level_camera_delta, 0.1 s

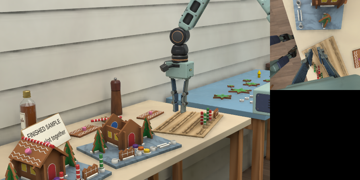R 165 429 1610, -1 100 0, -80 -1 60, 22. Base. Camera 549, -1 22 98, 100 3 0

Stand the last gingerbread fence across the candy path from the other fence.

R535497543500495499500 B500500500
